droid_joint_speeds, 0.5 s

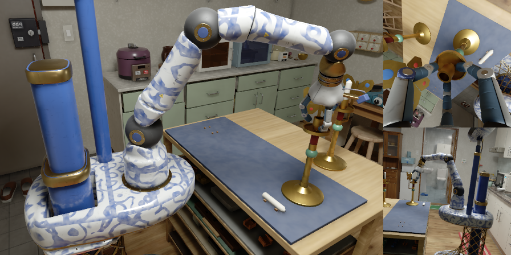R joints 35 24 11 78 17 71 144, 565 -157 1072, 26 27 -93, -95 -7 -29, 41, tips 0 -28 146, 24 14 147, -25 15 147. Torso joints 483. Base. Camera -70 -757 1410, 31 85 -43, 94 -34 2

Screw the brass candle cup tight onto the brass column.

[0.21, 0.04, 0.32, -0.02, -0.16, -0.01, -1.87, 0.72, 0.000, 0.000, 0.000, 0.000, 0.000, 0.000, 0.000, 0.000, 0.000, 0.000, 0.000, 0.000, 0.000]
